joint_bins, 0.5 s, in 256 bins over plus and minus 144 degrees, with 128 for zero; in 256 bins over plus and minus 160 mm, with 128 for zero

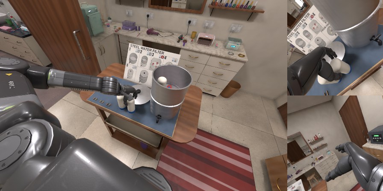R joints 12 50 71 139 -98 91 -105, 281 -369 1372, 75 60 -30, 67 -67 32, 96, tips 15 -12 123, 21 106 124, 4 106 125, -13 107 122, -28 104 102. L joints 95 80 -121 126 39 -47 63, 389 345 943, 0 0 -100, -100 9 0, 59, tips 15 -10 124, 24 -84 125, 6 -84 125, -10 -40 66, -21 -39 60. Torso joints 380. Base. Head 30 48. Camera 58 73 1472, 58 32 -75, 50 -87 2

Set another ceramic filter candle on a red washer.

128 128 128 128 128 128 128 255 128 128 128 128 128 128 128 128 128 128 128 128 128 128 128 128 128 128 128 128 128 128 128 128 124 128 128 132 128 128 132 128 128 128 128 128 128 128 128 128 128 128 128 128
